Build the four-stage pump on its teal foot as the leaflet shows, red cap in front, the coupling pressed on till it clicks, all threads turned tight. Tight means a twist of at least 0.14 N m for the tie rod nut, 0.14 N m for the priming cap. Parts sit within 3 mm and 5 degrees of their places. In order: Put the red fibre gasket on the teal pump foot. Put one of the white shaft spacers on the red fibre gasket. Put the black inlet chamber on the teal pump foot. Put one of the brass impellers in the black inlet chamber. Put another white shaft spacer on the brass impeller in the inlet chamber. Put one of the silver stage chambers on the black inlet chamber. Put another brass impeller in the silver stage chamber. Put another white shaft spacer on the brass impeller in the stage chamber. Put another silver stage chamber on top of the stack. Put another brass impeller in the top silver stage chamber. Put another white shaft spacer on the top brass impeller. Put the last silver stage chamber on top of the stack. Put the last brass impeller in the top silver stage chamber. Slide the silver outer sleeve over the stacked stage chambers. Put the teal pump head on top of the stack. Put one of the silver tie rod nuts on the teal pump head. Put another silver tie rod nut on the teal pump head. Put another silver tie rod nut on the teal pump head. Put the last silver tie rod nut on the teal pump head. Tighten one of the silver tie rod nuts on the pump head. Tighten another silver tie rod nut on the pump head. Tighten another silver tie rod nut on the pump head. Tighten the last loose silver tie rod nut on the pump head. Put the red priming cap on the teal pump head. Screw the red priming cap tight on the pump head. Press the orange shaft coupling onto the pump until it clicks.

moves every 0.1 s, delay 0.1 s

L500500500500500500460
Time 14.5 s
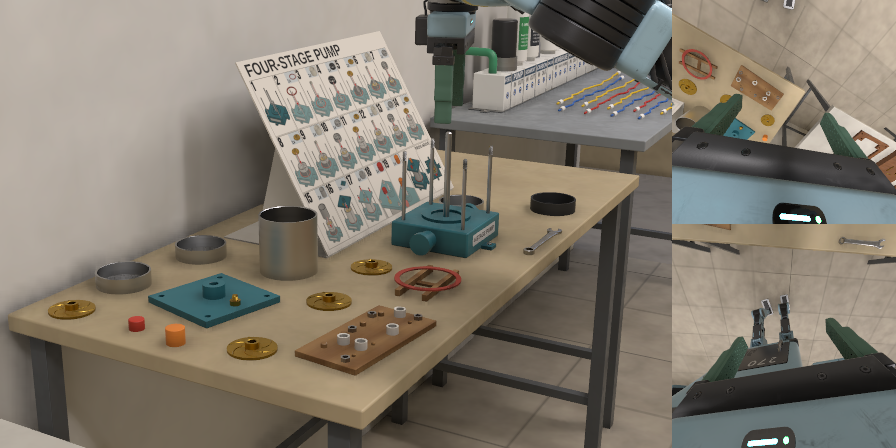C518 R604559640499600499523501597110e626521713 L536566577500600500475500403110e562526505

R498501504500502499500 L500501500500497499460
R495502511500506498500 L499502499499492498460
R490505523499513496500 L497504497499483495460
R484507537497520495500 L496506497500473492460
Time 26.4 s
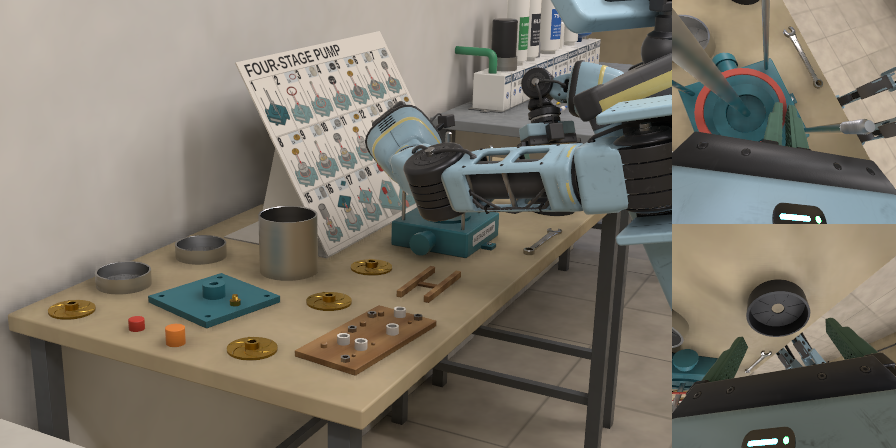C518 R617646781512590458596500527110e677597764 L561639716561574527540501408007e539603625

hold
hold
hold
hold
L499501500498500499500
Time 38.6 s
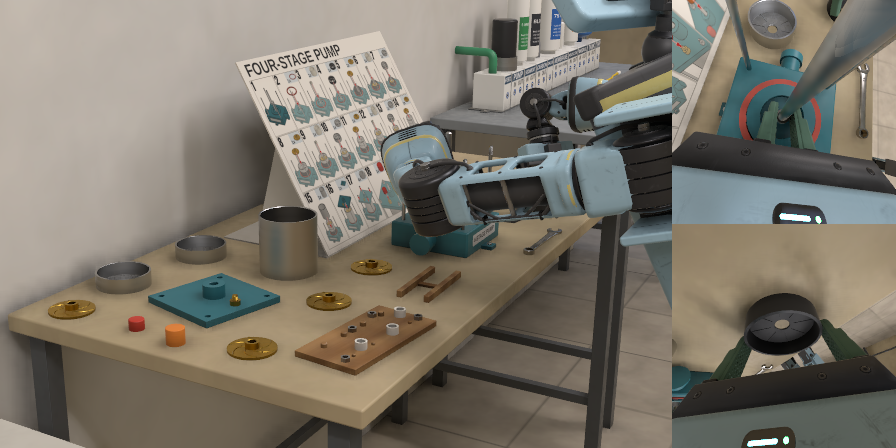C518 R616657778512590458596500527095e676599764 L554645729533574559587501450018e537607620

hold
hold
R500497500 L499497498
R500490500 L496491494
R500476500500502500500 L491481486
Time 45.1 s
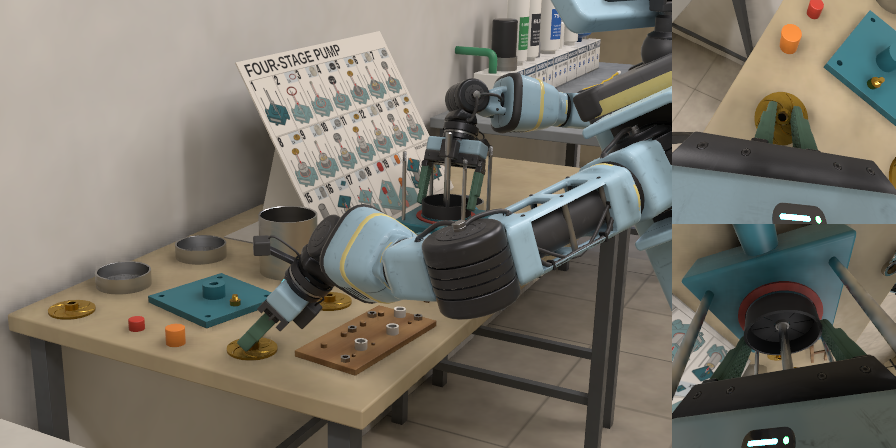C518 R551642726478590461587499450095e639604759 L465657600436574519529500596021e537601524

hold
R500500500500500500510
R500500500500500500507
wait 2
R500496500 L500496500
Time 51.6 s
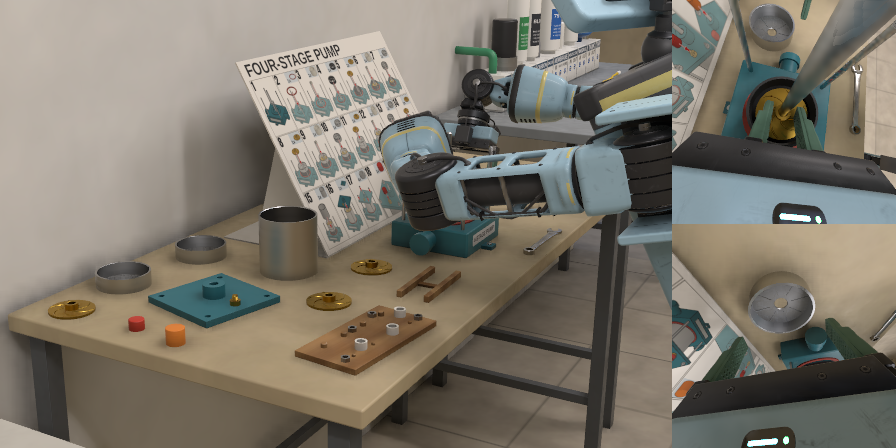C518 R564646774478590462586500450110e646601762 L553639727533575557586500450030e535605619

L482458469
L480454465
L480457462
L481465459500501499500
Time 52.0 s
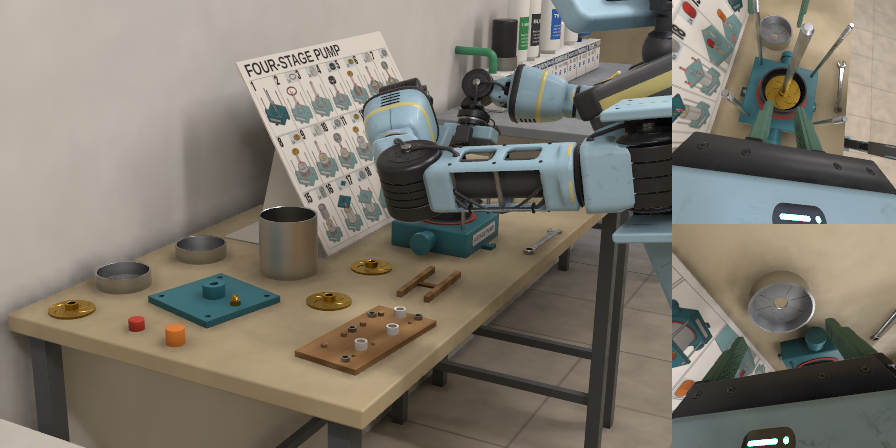C518 R564646774478590462586500450110e646601762 L545621713533575558587501450030e527598607

L483481454500503499500e486493459
L485500447500506500500
L487513441500508500500
L488517439499508499500
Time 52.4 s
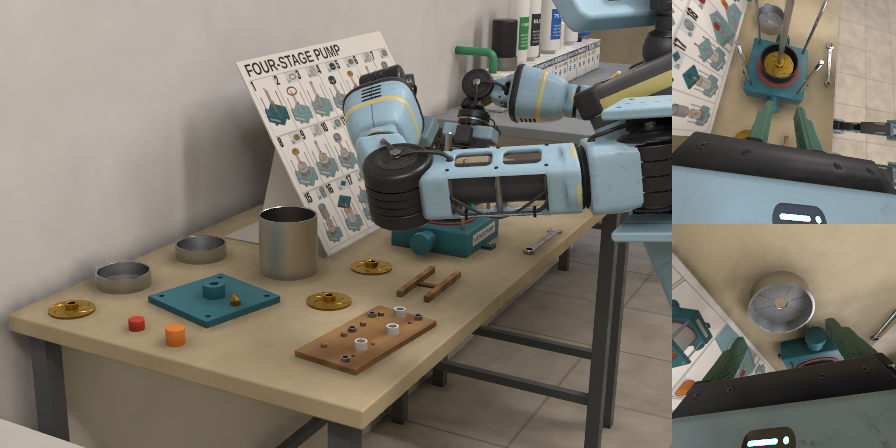C518 R564646774478590462586500450110e646601762 L538616691536575556583501445030e521595589

L488517438499508499500
L488518438500508499500
L487518437500508500500
L487518437499508500500
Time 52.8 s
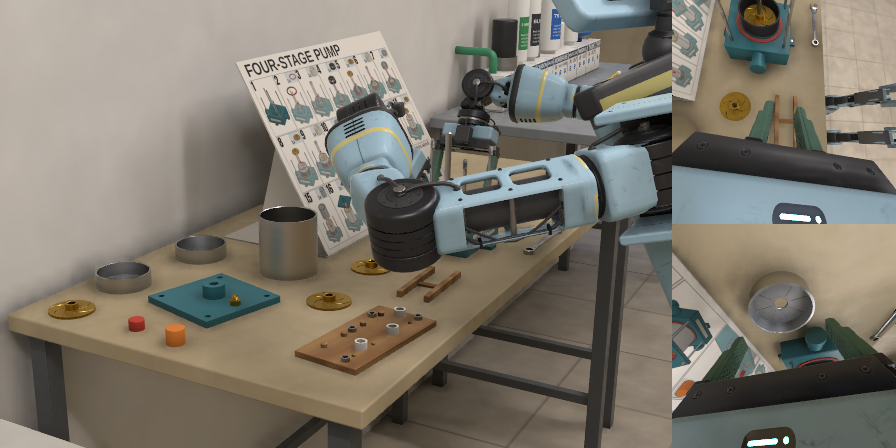C518 R564646774478590462586500450110e646601762 L532623664542574552577501436030e521601564

L487518438499508499500e513501451
L487518438500509499500e515498453
L488518437500509500500
L488517437500508500500
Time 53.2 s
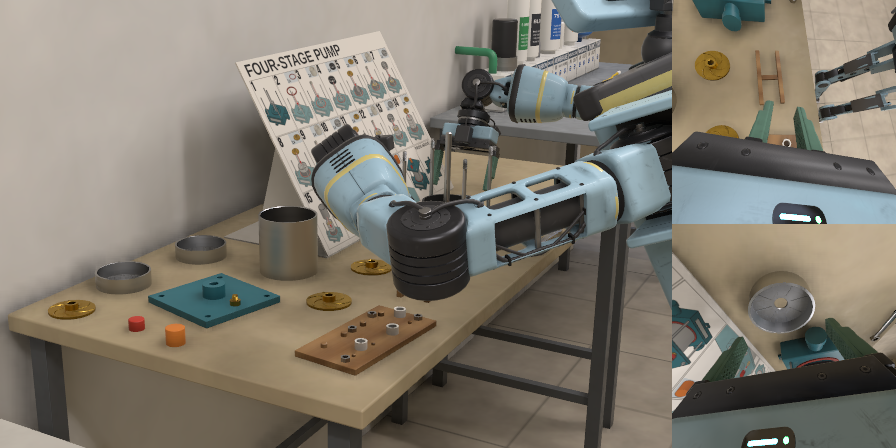C518 R564646774478590462586500450110e646601762 L527631636548574546568501427030e527602542

L488517443499507499500
L490519452499506499500
L493520466500505500500
L496519483
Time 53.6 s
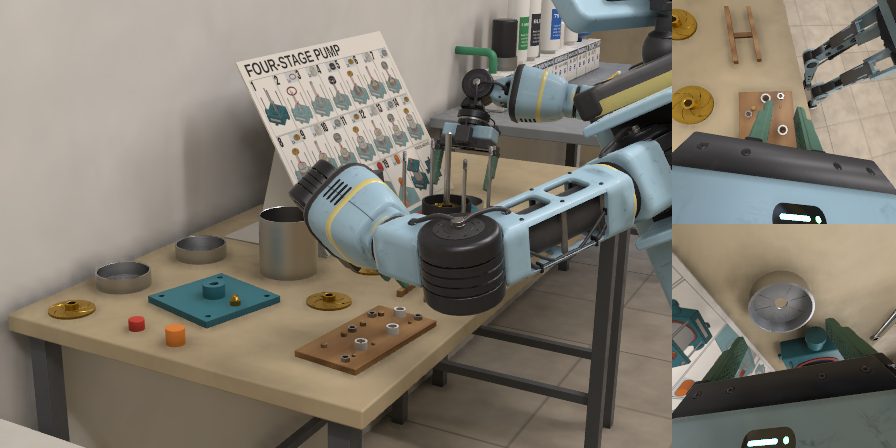C518 R564646774478590462586500450110e646601762 L522639613553574541561500421030e535600527

L499514495
L500507499499500500500
hold
hold
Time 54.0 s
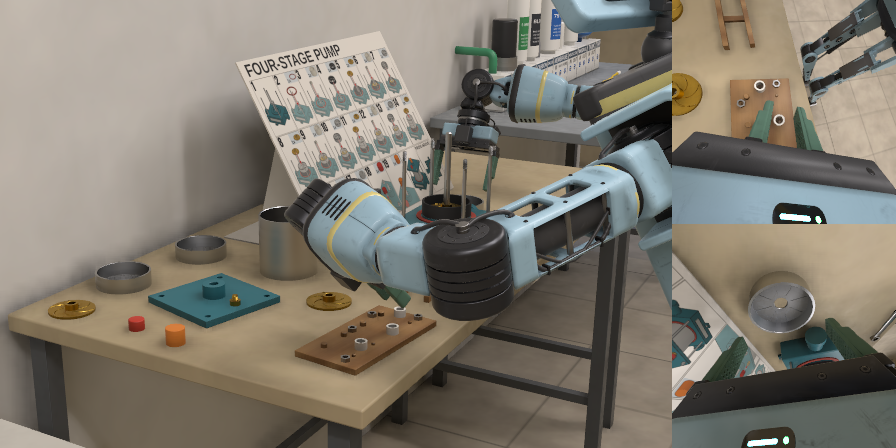C518 R564646774478590462586500450110e646601762 L522644610553574540560500420030e536601525

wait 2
L500505500
L500512500
L500520500
L500525500
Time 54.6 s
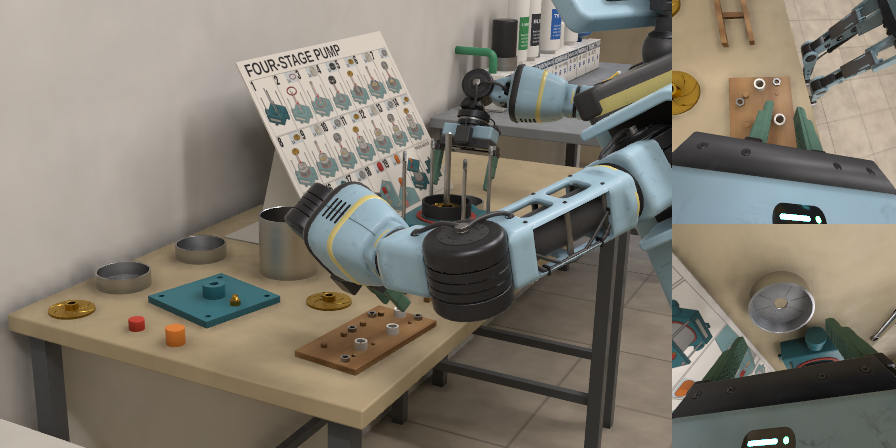C518 R564646774478590462586500450110e646601762 L522645610553575540560500420030e536602525

L500520500
L500513500500500500470
L500506500
hold
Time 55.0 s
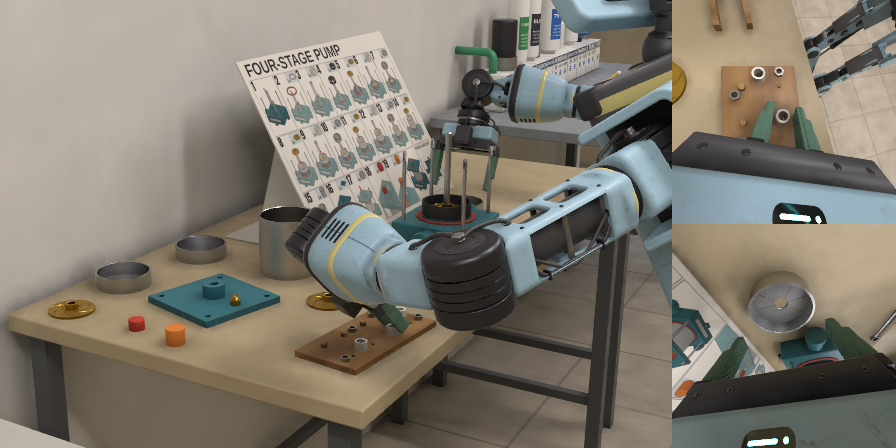C518 R564646774478590462586500450110e646601762 L521655610554574540560500420020e537605526

hold
L500500500
L500494500
L500484500
L500470501500498500500e499486496
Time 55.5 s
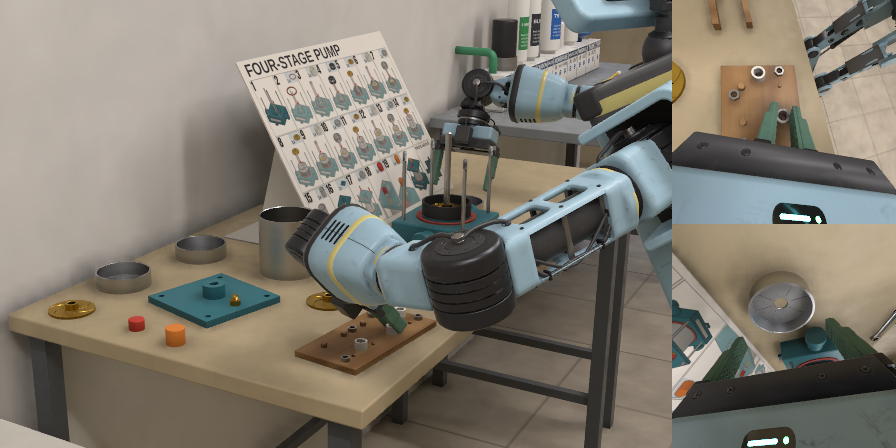C518 R564646774478590462586500450110e646601762 L522654610554574540560500420018e537605526

L501461504500497500500
L504464516500497500500
L508472531500496499500
L512477545500495499500
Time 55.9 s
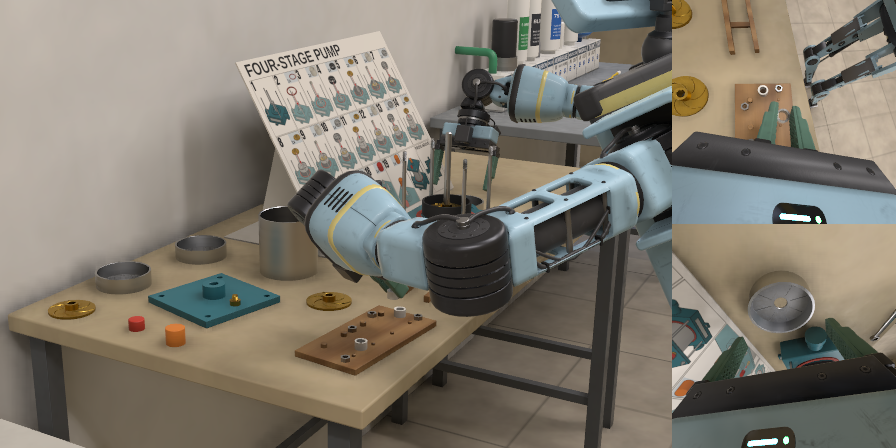C518 R564646774478590462586500450110e646601762 L522639613552575542563500422018e536600525

L514479554501495500500
L515479558501495500500
L515479559500494500500e481499542
L515479559500494500500e483496544
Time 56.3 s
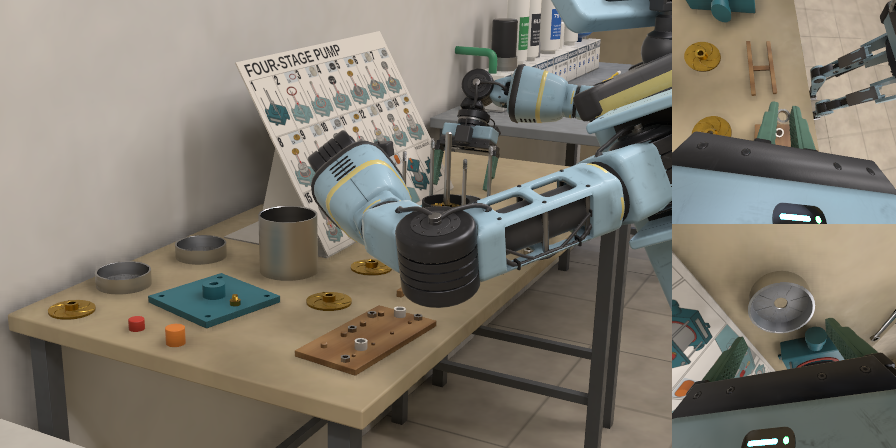C518 R564646774478590462586500450110e646601762 L528630636549574546568500427018e528602539

L515480558501494501500e486495547
L515480558501494501500e488492550
L515480558500494500500
L515480558500494500500
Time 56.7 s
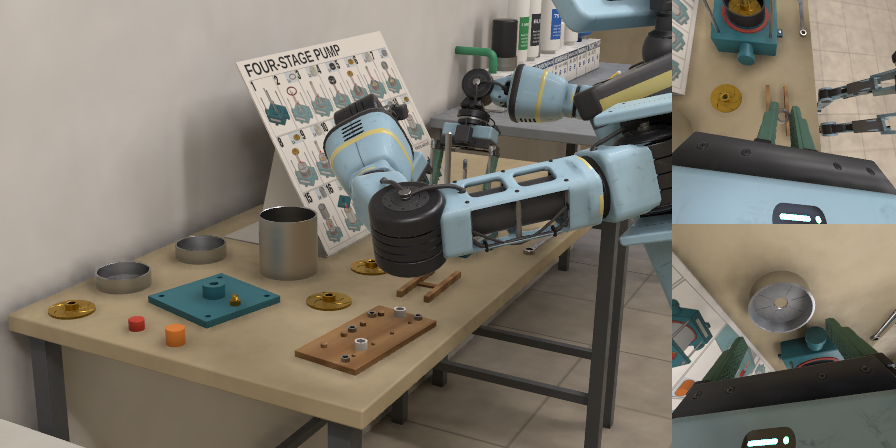C518 R564646774478590462586500450110e646601762 L535620662545574550574500433018e521599561

L515479558501494500500
L515479558501495500500
L515479558501495501500
L515480559500494501500
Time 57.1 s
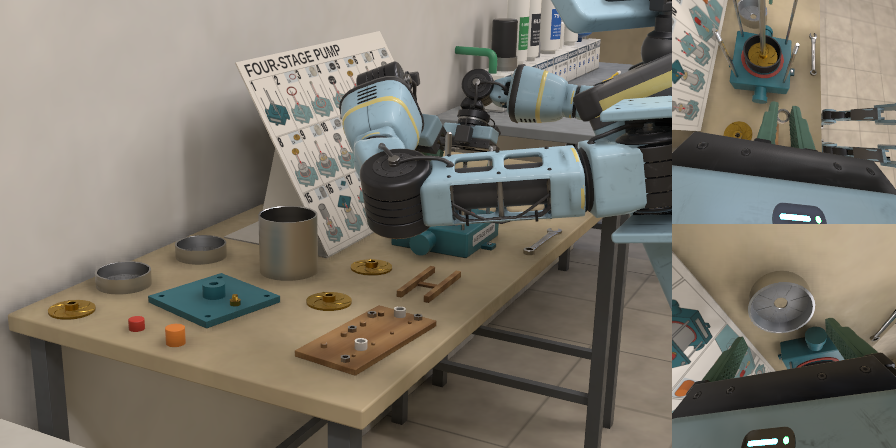C518 R564646774478590462586500450110e646601762 L542611688541574553580499439018e520594585

L514480558500494500500
L513481554501494500500
L511483548501495501500
L508488535501496501500
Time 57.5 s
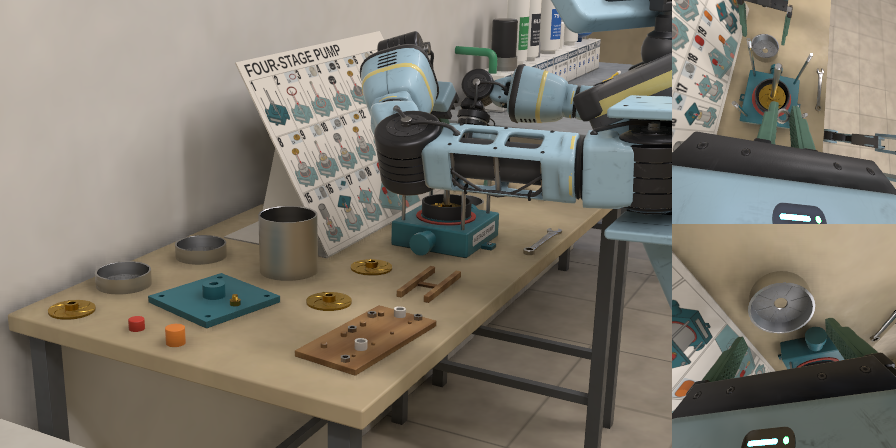C518 R564646774478590462586500450110e646601762 L548603710537574556584499445018e526586609

L505493521
L500497509
L499499502500499500500
hold
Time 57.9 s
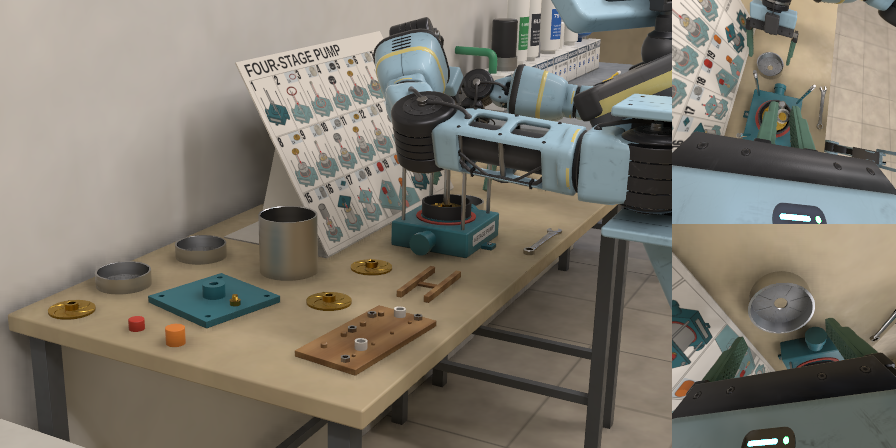C518 R564646774478590462586500450110e646601762 L551598724534574558586500449018e532582618

hold
hold
R501506500 L503503506
R502513500 L506506511
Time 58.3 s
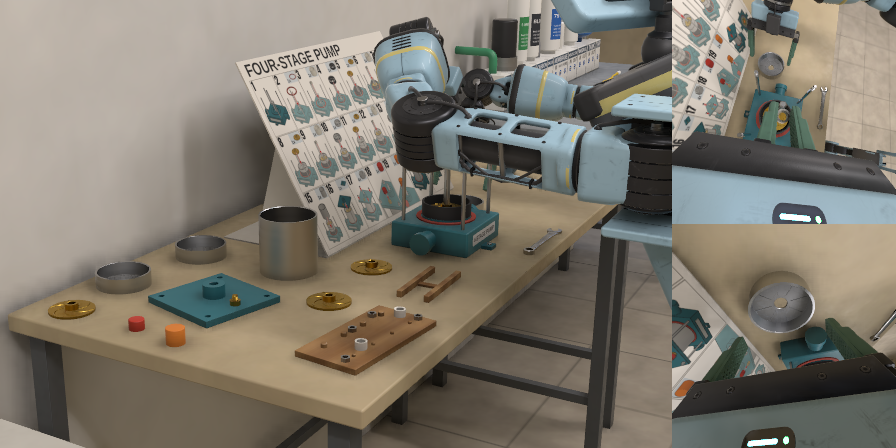C518 R564646774478590462586500450110e646601762 L551598724534574558587500450018e532582618

R502520500 L508510513
R501523500 L505513510
R500520500 L503516505
R500513500 L500519501
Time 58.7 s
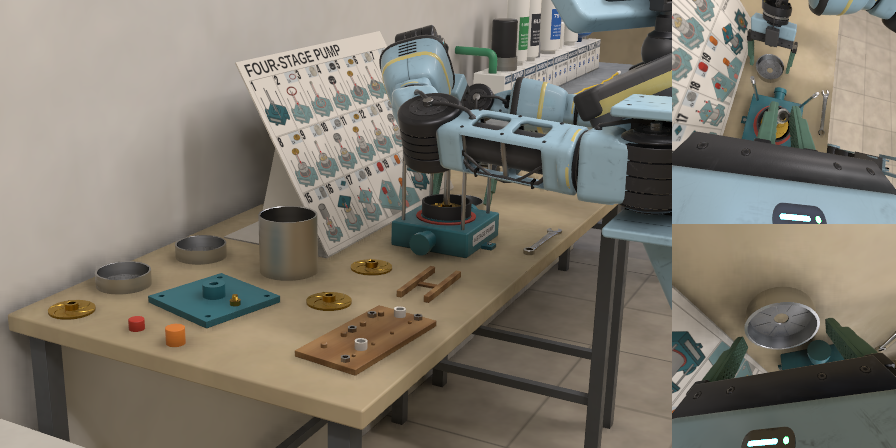C518 R565655774478590462586500450110e646604761 L554603729534574558586500450018e535583622

R500507499 L499531500
L499542500
L500552500
L500554500
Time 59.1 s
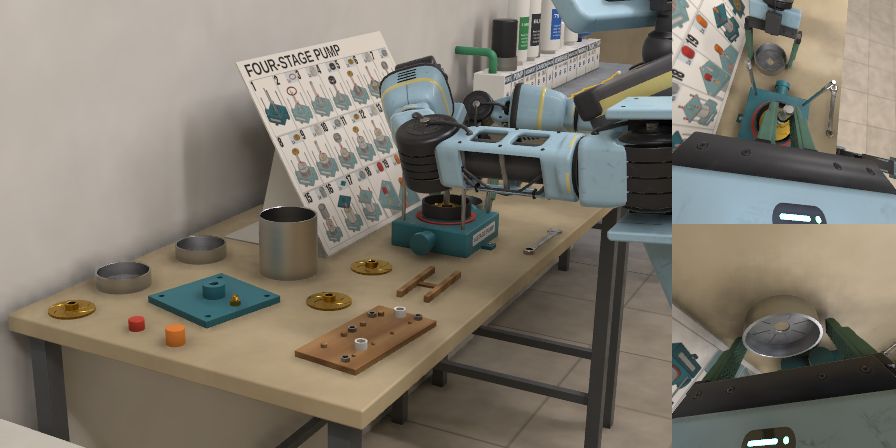C518 R565658774478590462586500450110e646606761 L554618729534574558586500450018e534591622

L500546500
L500533499
L500521499
R500500500500500500460 L500512500
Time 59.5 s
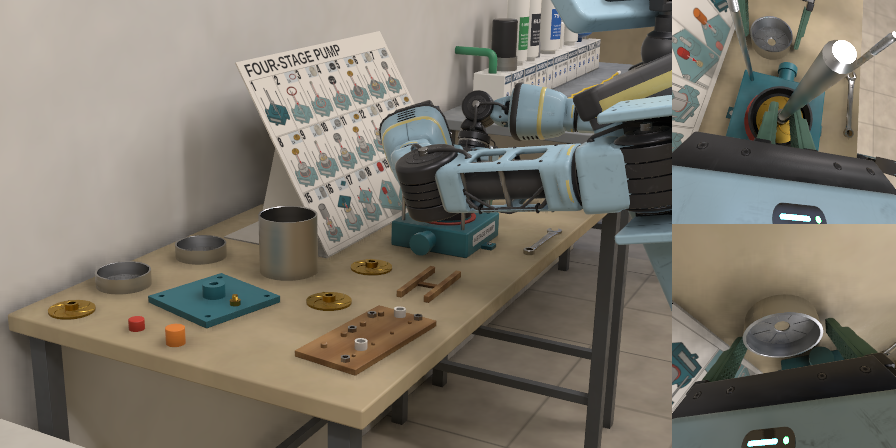C518 R565658774478590462586500450110e646606761 L554637729534574558587500450018e535602620

R500500500500500500460 L500506500
R500500500500500500460
R500500500500500500490
R500500500500500500490
R500500500500500500490
hold
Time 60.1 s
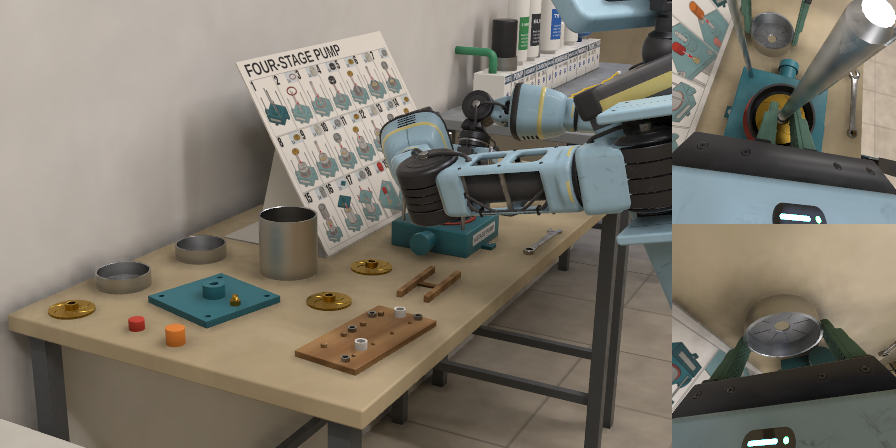C518 R565658774478590462586500450095e646606761 L554638729534574558587500450018e535603620

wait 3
L500503500499500500510
hold
hold
L500499500
R499497501 L499496497
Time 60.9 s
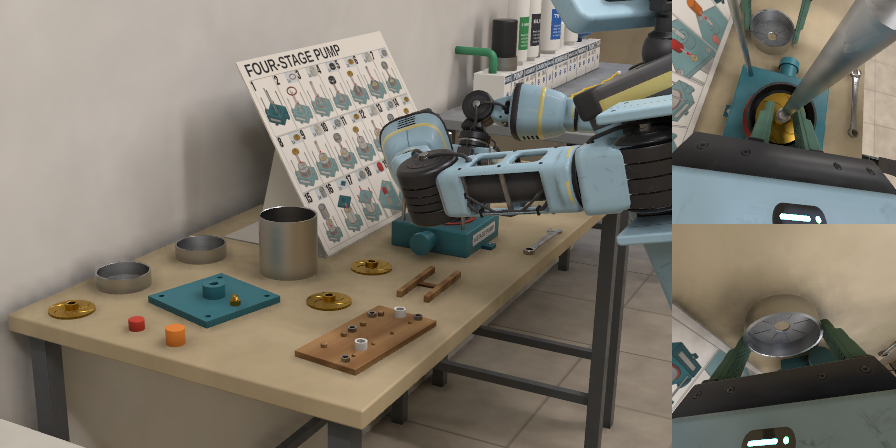C518 R565658774478590462586500450095e646606761 L554639729534574558587500450028e535604620

R499490500 L496491494
R501477497 L491481487
R505463492 L487470478
R509453486e516481507 L484462470e481480474
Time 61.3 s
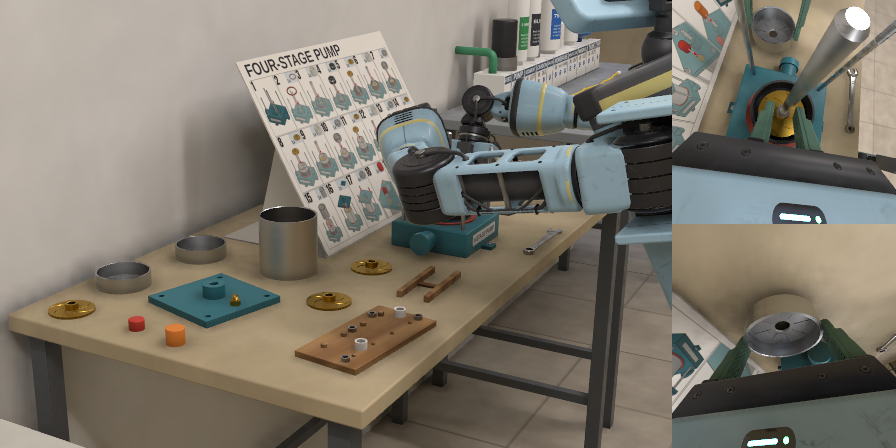C518 R565653773478590462586500450095e647604761 L552635726534574558587500450028e533602617

R512447481e518479507 L481457467e481477470
R514446479e516480506 L479456465500500500500
R513446478 L477458463500498500500
R513445478 L473464460500493500500
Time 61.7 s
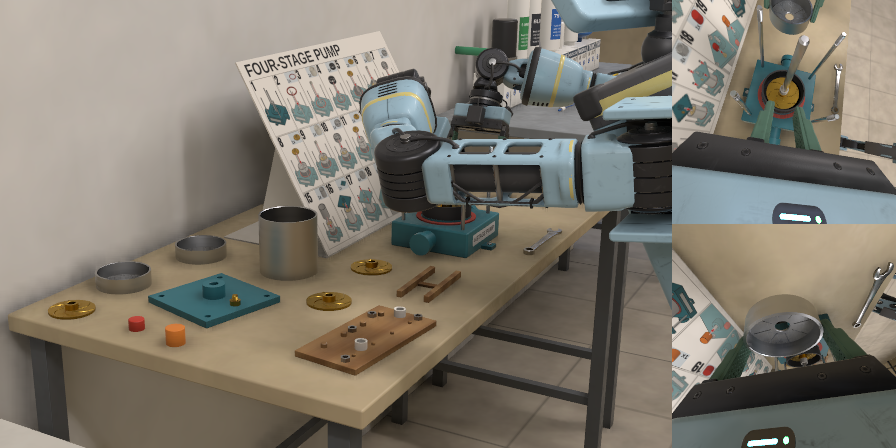C518 R570631766478590462586500450095e655596764 L544617712533574558587500450028e525593604

R513445479 L468473456500488499500
R512448479 L465480453500484499500
R511452481 L464483452499482500500
R509462485 L466484454499482500500
